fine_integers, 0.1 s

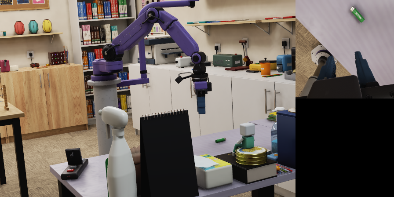R 521 222 130, -1 0 -100, 89 -46 0, 40. Camera 2161 -808 504, -89 43 -16, 44 89 -7
52145,22178,12986,-26811,-16351,94,4001

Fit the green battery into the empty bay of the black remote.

56564,23809,10086,-23996,-20225,-32,3601
